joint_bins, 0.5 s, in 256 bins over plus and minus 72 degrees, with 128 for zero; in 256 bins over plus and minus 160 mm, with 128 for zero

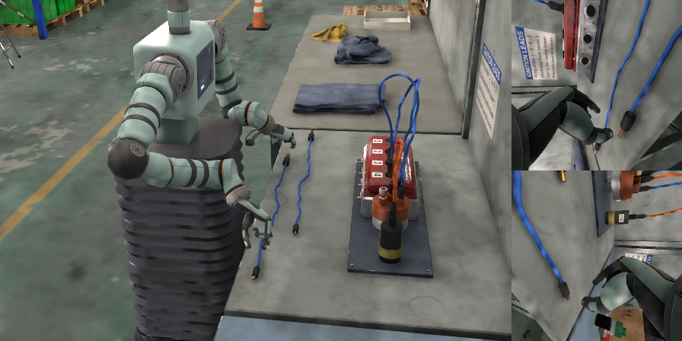R joints -3 78 -38 131 23 -94 83, 307 -442 876, 1 -64 -77, 100 1 0, 16, tips 13 20 104, 13 60 105, 6 36 62. L joints 11 19 -57 127 34 -160 103, 296 156 879, -1 58 -82, -100 -2 -1, 21, tips 13 -16 104, 13 -62 105, 5 -37 62. Torso joints 311. Base. Camera 572 -1705 1729, -18 88 -45, 98 18 -4

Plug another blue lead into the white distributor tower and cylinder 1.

128 125 125 124 124 130 127 50 128 128 128 128 128 128 128 128 128 128 129 127 125 126 132 128 65 128 128 128 128 128 128 128 128 128 129 128 128 128
